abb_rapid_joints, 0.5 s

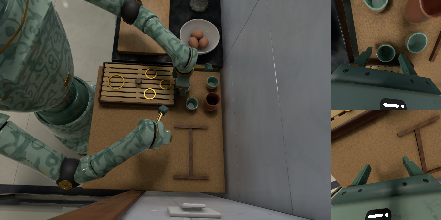R joints 59 20 -36 91 107 -141 5, 552 -144 97, 5 19 -98, 100 2 5, 90. L joints 69 10 -52 66 84 -119 81, 618 104 51, 13 1 -99, 0 -100 -1, 76. Torso joints 266. Base. Camera 585 -301 914, -2 31 -95, 98 22 4
T_ROB_R: MoveAbsJ [58.8,20.1,-36.0,90.8,106.8,-141.0,5.2], vmax, fine, tool0;
T_ROB_R: g_MoveTo 89.6;
T_ROB_L: MoveAbsJ [69.2,10.2,-52.3,66.4,83.7,-119.0,80.6], vmax, fine, tool0;
T_ROB_L: g_MoveTo 75.7;
Set_torso [266.5];
Set_base [0.0,0.0,0.0];

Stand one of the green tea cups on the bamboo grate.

T_ROB_R: MoveAbsJ [58.8,20.1,-36.0,90.8,106.8,-140.9,5.2], vmax, fine, tool0;
T_ROB_L: MoveAbsJ [68.6,9.2,-52.6,63.3,80.8,-115.5,78.0], vmax, fine, tool0;
T_ROB_L: g_MoveTo 45.7;
Set_base [0.0,0.1,0.0];
